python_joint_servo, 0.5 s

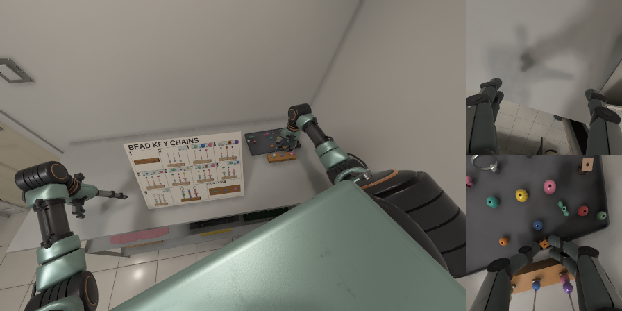R joints 14 41 77 40 -94 114, 471 -516 822, 0 0 -100, -54 -84 0, 12, tips 0 -15 146, 12 14 147, -12 15 147. L joints 23 17 90 17 -113 90, 522 340 876, 0 0 -100, 0 -100 0, 126, tips 0 75 145, 12 -74 147, -12 -74 147. Torso joints 734. Base. Camera 119 -33 1486, 52 -26 -81, -44 -90 0
right.servo_j([0.250, 0.720, 1.339, 0.697, -1.641, 1.986])
right.gripper.move(0.012)
right.move_thumb(0.000, -0.015, 0.146)
right.move_index(0.012, 0.014, 0.147)
right.move_middle(-0.012, 0.015, 0.147)
left.servo_j([0.406, 0.296, 1.570, 0.295, -1.975, 1.570])
left.gripper.move(0.126)
left.move_thumb(0.000, 0.075, 0.145)
left.move_index(0.012, -0.074, 0.147)
left.move_middle(-0.012, -0.074, 0.147)
torso.move(0.734)
base.move(0.000, 0.000, 0.000)

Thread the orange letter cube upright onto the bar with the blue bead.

right.gripper.move(0.000)
right.move_thumb(0.000, -0.008, 0.146)
right.move_index(0.012, 0.008, 0.147)
right.move_middle(-0.012, 0.007, 0.147)
